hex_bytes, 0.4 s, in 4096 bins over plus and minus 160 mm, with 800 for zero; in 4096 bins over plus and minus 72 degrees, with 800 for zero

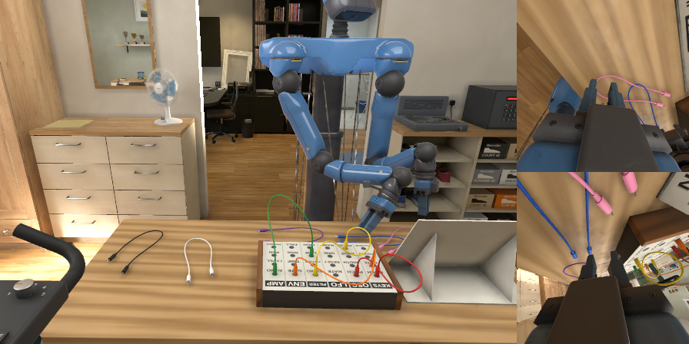R 378 599 1040, -58 76 -29, 19 -22 -96, 28. L 629 578 1139, 5 98 -19, -65 -12 -75, 24. Base. Camera 1469, 0 35 94, 100 -1 0

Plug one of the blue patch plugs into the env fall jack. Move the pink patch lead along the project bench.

7B677E8EF81F7A6793B287787D98E78367B383ABF3800800800
